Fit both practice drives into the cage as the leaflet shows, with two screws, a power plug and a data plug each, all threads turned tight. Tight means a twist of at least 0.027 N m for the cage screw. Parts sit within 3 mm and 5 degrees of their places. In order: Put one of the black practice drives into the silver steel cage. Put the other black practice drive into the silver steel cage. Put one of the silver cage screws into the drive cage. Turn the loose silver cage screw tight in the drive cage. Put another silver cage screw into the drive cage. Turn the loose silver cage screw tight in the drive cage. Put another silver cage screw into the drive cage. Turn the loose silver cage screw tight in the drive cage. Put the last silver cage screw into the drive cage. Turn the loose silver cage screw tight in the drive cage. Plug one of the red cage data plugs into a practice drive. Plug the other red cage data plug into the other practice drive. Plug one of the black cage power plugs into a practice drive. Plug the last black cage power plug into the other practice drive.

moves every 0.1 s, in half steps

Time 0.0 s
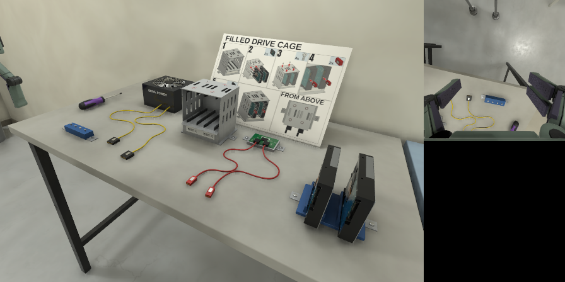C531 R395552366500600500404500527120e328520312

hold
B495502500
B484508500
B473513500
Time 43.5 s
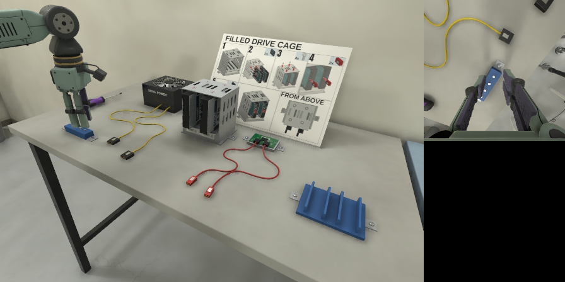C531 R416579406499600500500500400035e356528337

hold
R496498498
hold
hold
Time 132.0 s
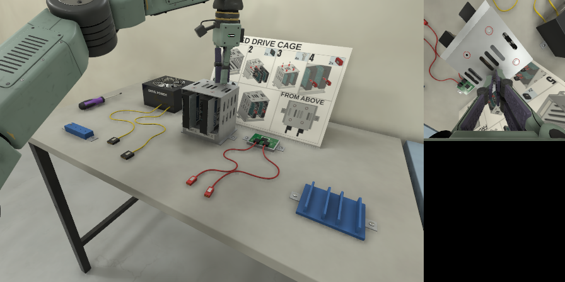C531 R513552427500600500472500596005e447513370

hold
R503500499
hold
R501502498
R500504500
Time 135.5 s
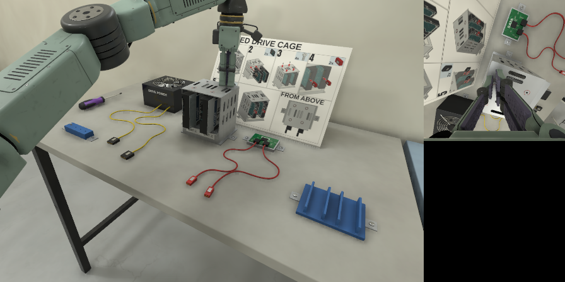C531 R516554427500600500473500404005e450520372

R499504493500624500500
R498504495500624500500
R496504495500624500500
R496504495500620500500
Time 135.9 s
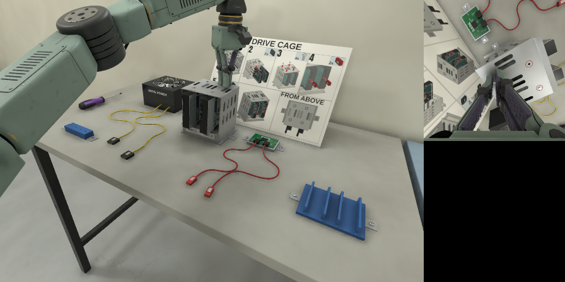C531 R516554426500600501409501459004e448521373

R495504497499620502500
R494504499499622502500
R496504500499618502500
R496504500500606500500
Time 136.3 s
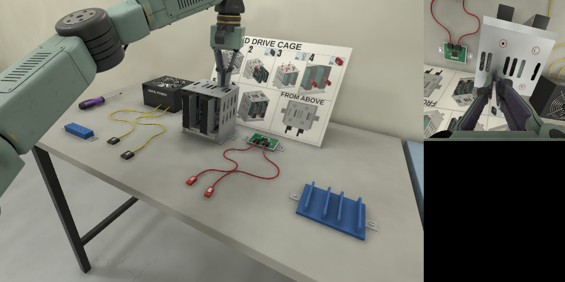C531 R514554426500600500409500541004e447522374

R497504501500582500500
R499504502500548500500
R500504500
hold
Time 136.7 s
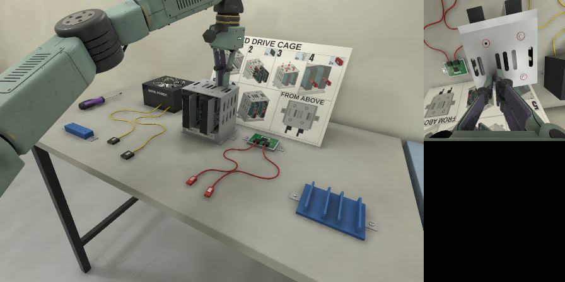C531 R514554426500600500424500565004e446523374

hold
R501504498500500500506
hold
hold
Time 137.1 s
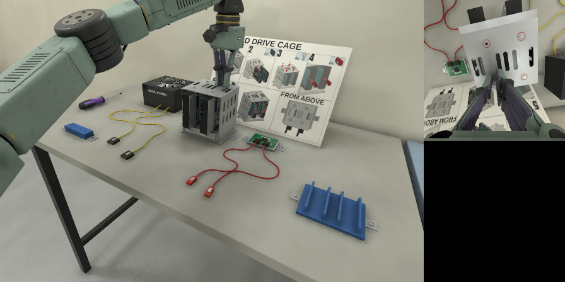C531 R514553426500600500425500566011e446522374

hold
R499504502499482502500
R502500501499454502500
R504500500500422500500
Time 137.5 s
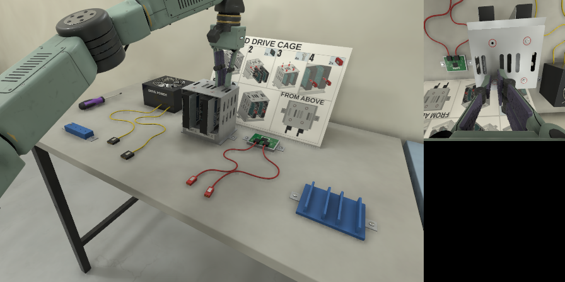C531 R514553426500600500413500549012e447522374

R504498500500398500500
R505498498500386500500
R507500499500384500500
R506500501500380500500
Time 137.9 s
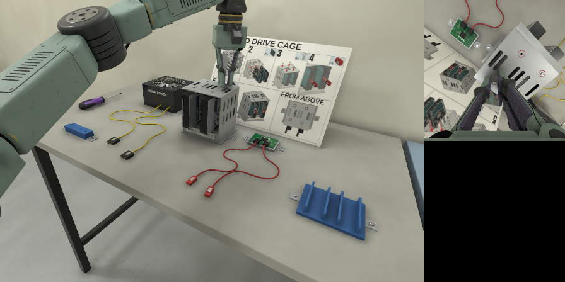C531 R516553426500600500404500471012e448521373

R505500503500378500500
R504500505500378500500
R504500505500380500500
R503500506500380500500
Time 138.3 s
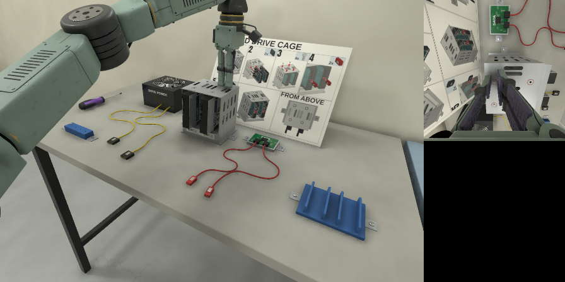C531 R517553427500600499460499408012e450520372

R503500506502382501500
R501500507502382501500
R499500506500382500500
R496500507500380500500
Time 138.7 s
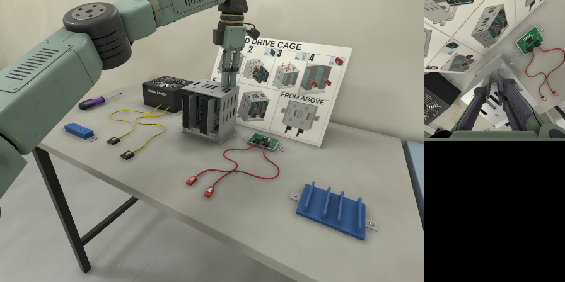C531 R516553428500600500543500410012e452520371

R497500505500380500500
R495500504500382500500
R494500503500380500500
R492500502500380500500
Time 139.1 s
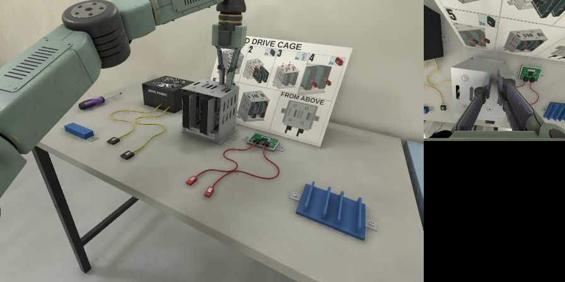C531 R516553429500600499596500473012e452519371

R493500501502382501500
R494500499502382501500
R495500497500380500500
R495500497500378500500
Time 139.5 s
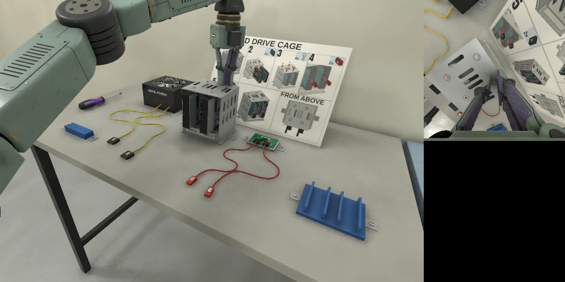C531 R514553429500600500584500555012e449517371

R495500497500382500500
R497502494500390500500
R497504496500408500500
R499506497500436500500
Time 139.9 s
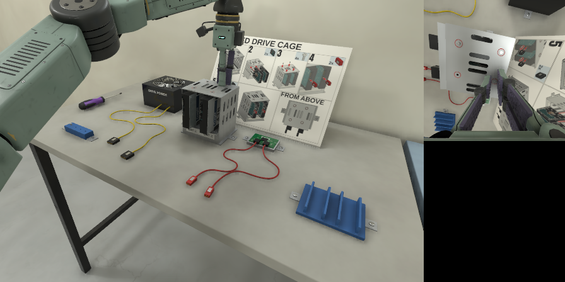C531 R514553428500600500526500597012e447516371

R498506499500470500500
R500506500
hold
hold
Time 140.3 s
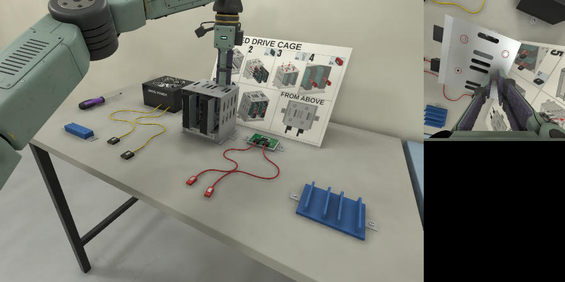C531 R513553428500600500518500598012e447515371

R502506501500502500495
hold
hold
hold
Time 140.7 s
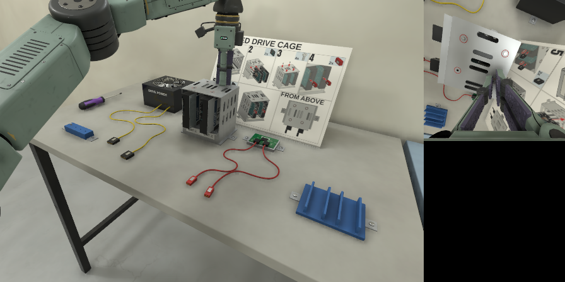C531 R514554428500600500519500598005e447515371

R500504500500516500500
R501504503500544500497
R502504505500578500500
R503504506500602500500
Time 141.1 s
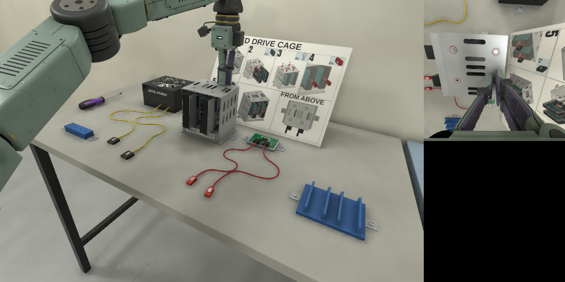C531 R514554428500600500553500585005e447516371

R504504505500616500500
R506504506500622500500
R507504504500622500500
R507504504500622500500
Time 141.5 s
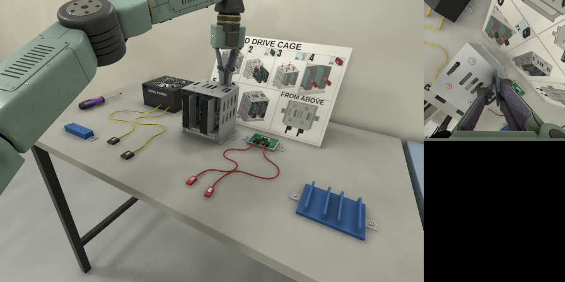C531 R515554429500600500599500517004e450518371

R508504502500624500500
R507504499500622500500
R507504499500620500500
R508504498500624500500
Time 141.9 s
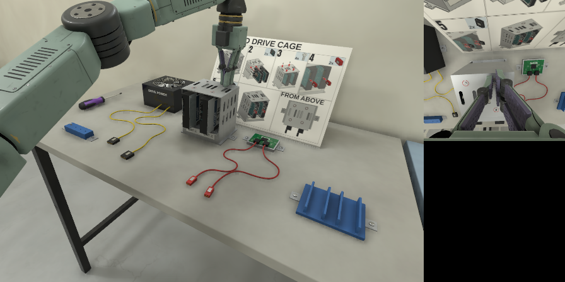C531 R516554428500600500577500436004e451519371

R506504497500624500500
R505504496500622500500
R503504495498620499500
R503504495498620499500
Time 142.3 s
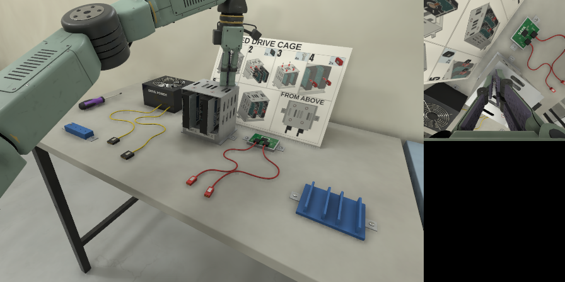C531 R516554427500600500503500400004e451520372

R501504494500622500500
R501504494500622500500
R498504495500624500500
R498504495500626500500
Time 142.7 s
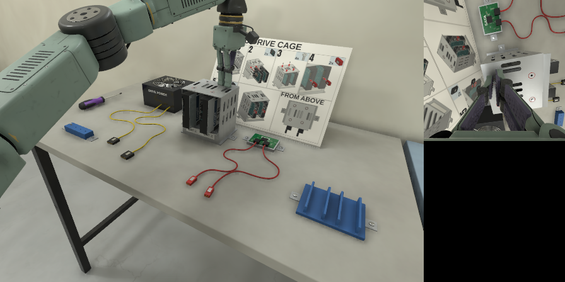C531 R516554426500600500427500432004e449521373

R496504495500624500500
R496504495500622500500
R495504497499622502500
R496504500499624502500
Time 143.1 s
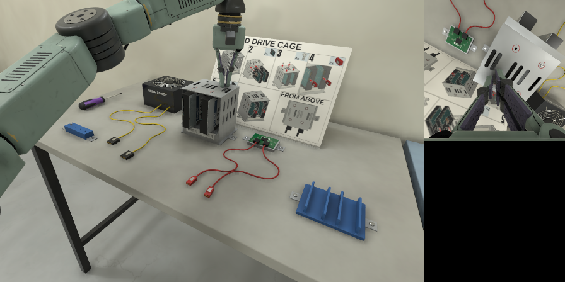C531 R515554426500600500401500510004e447522373

R496504500500614500500
R497504501500598500500
R497504501500568500500
R500504500500534500500
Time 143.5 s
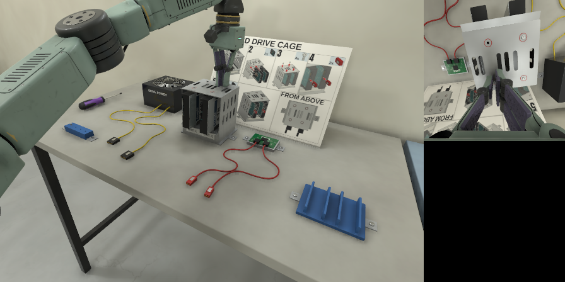C531 R514554426500600500423500564004e447523374

hold
hold
R501504498500502500506
hold
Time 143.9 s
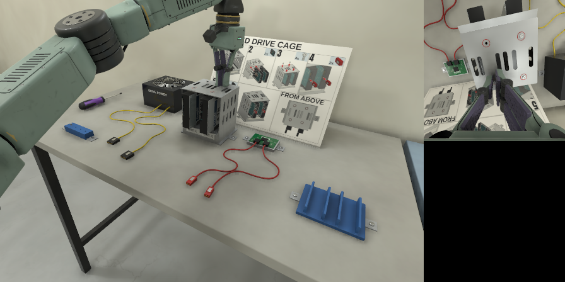C531 R514554426500600500424500565007e446523374

hold
hold
R499506502499496502500
R500502500499470502500
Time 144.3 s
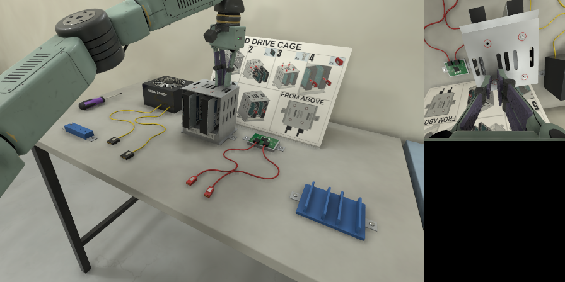C531 R514553426500600500422500563012e447522374

R502500501500440500500
R504498500500410500500
R504498500500392500500
R507500499500382500500
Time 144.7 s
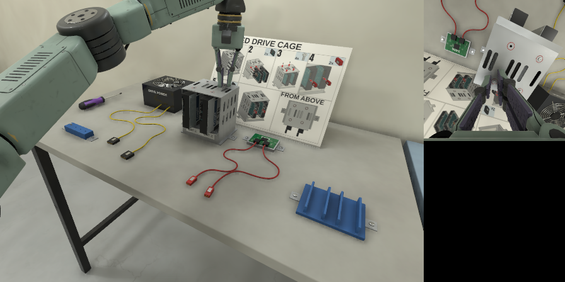C531 R515553426500600500400500501012e448522373

R507500499500380500500
R506500501500382500500
R505500503500382500500
R504500505500380500500
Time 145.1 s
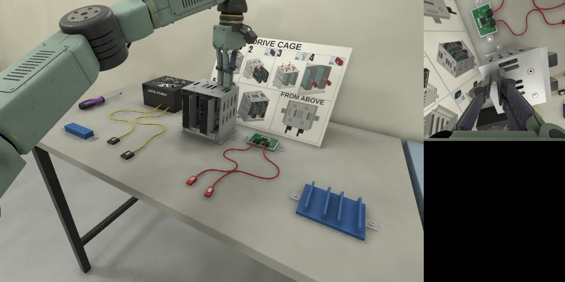C531 R516553426500600500433500426012e449521373

R503500506500382500500
R502500508500380500500
R501500507500380500500
R502500505502380501500
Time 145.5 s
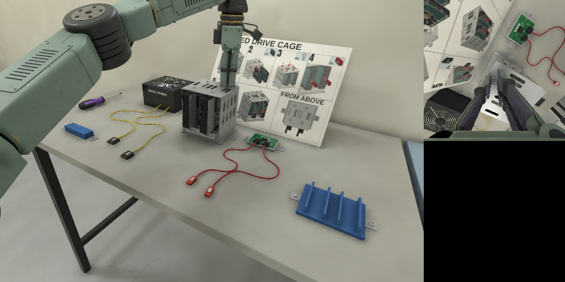C531 R517553428500600500513500401012e451520372

R499500506502380501500
R497500505500384500500
R494500506500382500500
R494500503500382500500
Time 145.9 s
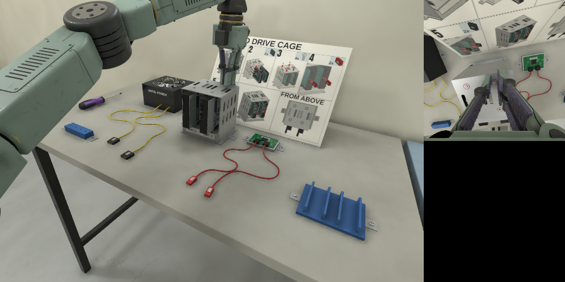C531 R516553429500600500583500444012e452519371

R494500503500382500500
R493500501500380500500
R493500501500382500500
R494500499500380500500
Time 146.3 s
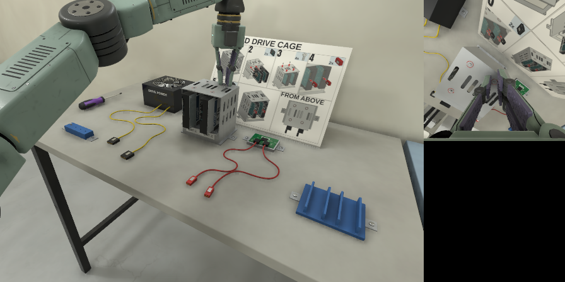C531 R515553429500600500597500526012e450518371

R495500497500382500500
R496500495500380500500
R496500495500384500500
R496502495500400500500
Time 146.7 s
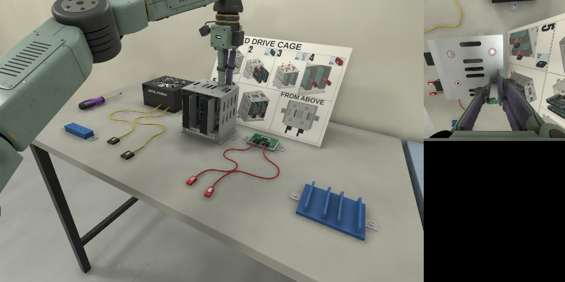C531 R514553428500600500546500589012e448516371

R497506496500418500500
R499506497500454500500
hold
hold
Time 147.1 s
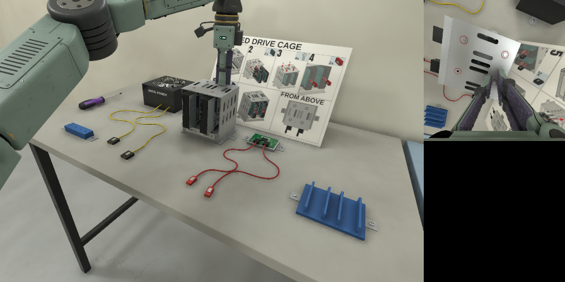C531 R513553428500600500519500598012e446515371

hold
R503506499500500500495
hold
hold
hold
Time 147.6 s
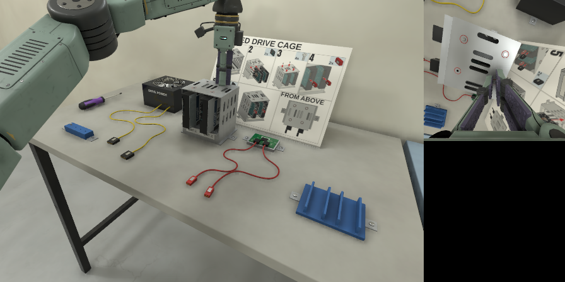C531 R513554428500600501518499598005e446515371

R502504501498518499500
R504504502498546499500
R504504505500578500500
R504504505500602500500
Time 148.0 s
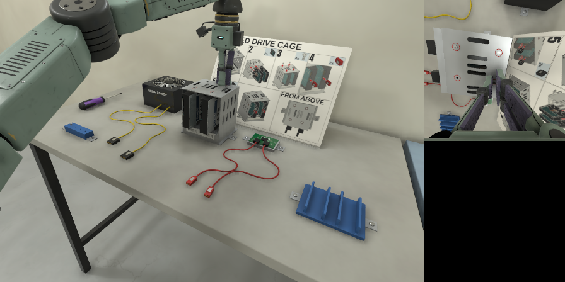C531 R513554428500600500546500589005e447516371

R507504504500616500500
R507504504500620500500
R508504502500622500500
R508504502500622500500
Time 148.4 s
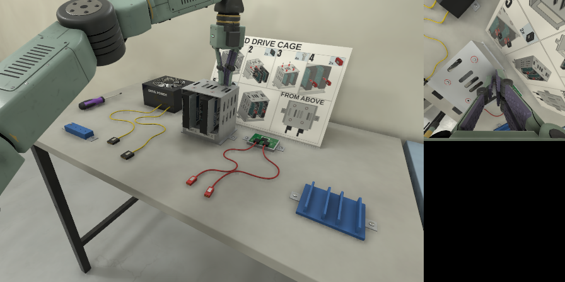C531 R514554429500600500596500527005e450518371

R509504500500622500500
R508504498500624500500
R508504498500622500500
R507504495500622500500
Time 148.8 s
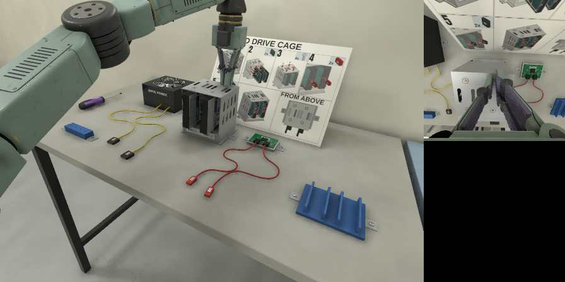C531 R516554429500600500584500445005e451519371

R506504494498624499500
R504504493498622499500
R504504493500624500500
R501504494500622500500
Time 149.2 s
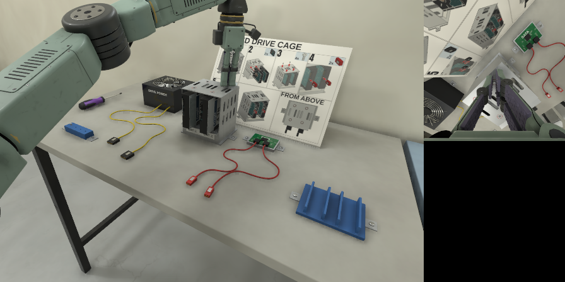C531 R517554428500600500513500401005e451520372

R499504493500622500500
R498504495497620501500
R497504494497620501500
R496504495500620500500
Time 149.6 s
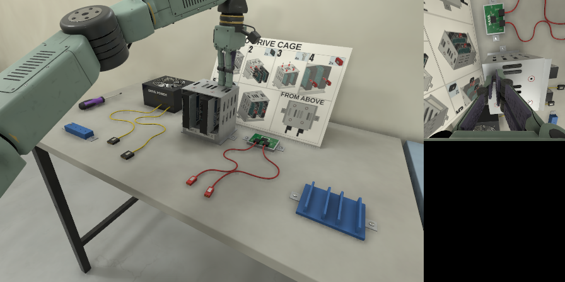C531 R516554426500600500433500426005e449521373

R495504497500620500500
R494504499500624500500
R496504500499620502500
R495504502500620500500
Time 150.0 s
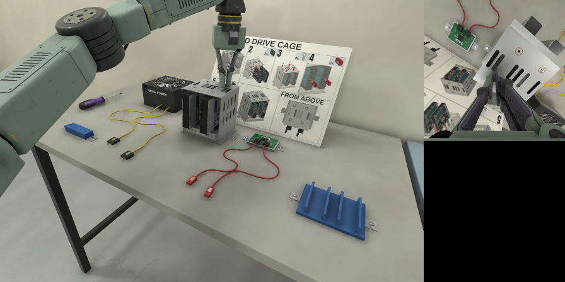C531 R515554426500600500400500501005e447522373

R496504503500612500500
R496504503500596500500
R498504504500566500500
R499504502500532500500
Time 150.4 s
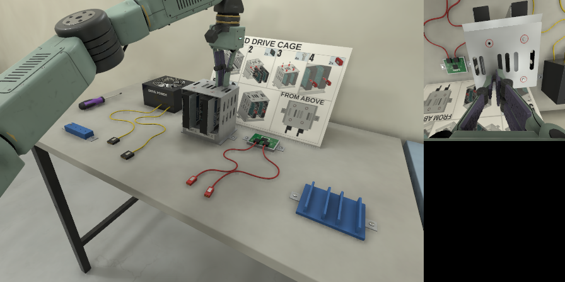C531 R514554426500600500422500563005e446523374

R502504501500508500500
hold
hold
R502504501500500500506
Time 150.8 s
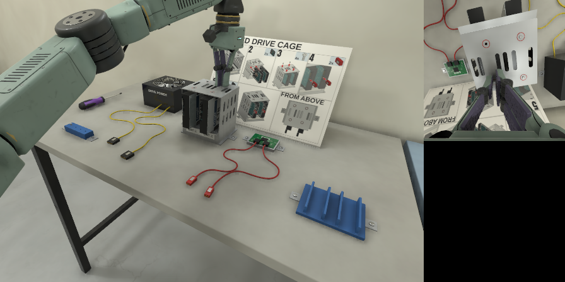C531 R514554426500600500424500565005e447523374

hold
hold
hold
hold
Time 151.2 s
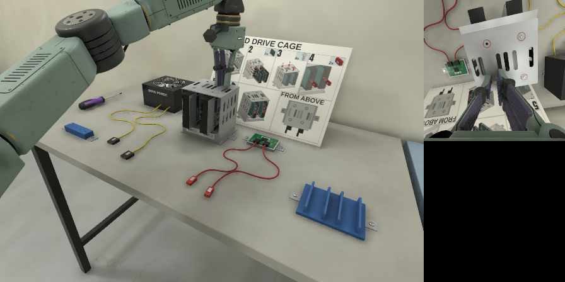C531 R514553426500600500424500565011e447523374

hold
R502504501500484500500
R502500501500458500500
R504500500500428500500
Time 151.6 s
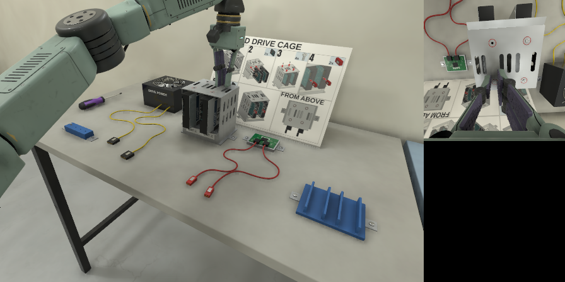C531 R514553426500600500413500549012e447522374

R504498500500404500500
R505498498500390500500
R507500499500386500500
R506500501500388500500
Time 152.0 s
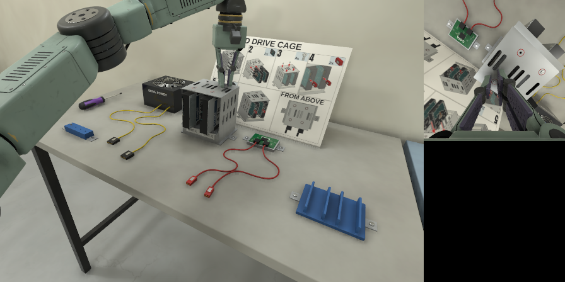C531 R516553426500600500403500474012e448521373

R505500503500386500500
R504500505500386500500
R504500505500384500500
R504500505500386500500
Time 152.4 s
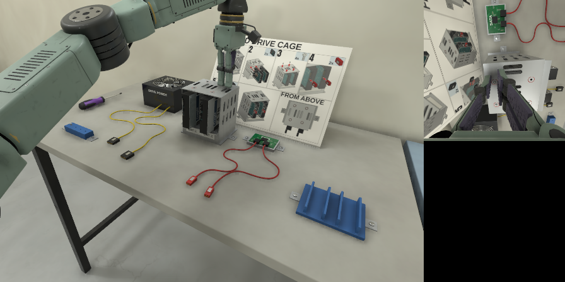C531 R517553427500600500453500412012e450521372

R502500505500388500500
R502500505500386500500
R501500507502384501500
R499500506502386501500
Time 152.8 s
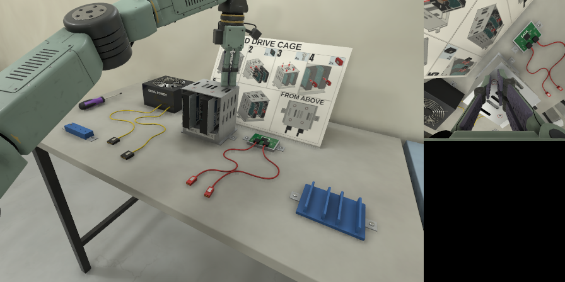C531 R517553428500600500532500405012e452520372

R497500505500388500500
R495500504500388500500
R495500504500388500500
R494500503500384500500
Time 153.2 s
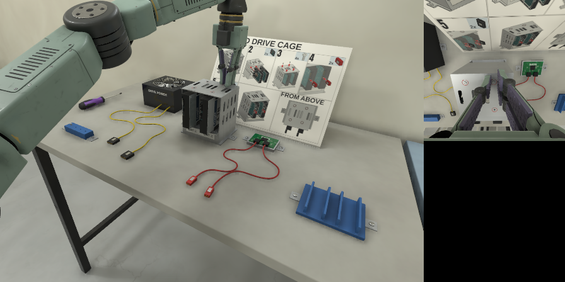C531 R516553429500600500591500458012e452519371

R492500502500384500500
R493504501500396500500
R496510500500410500500
R498514499500438500500
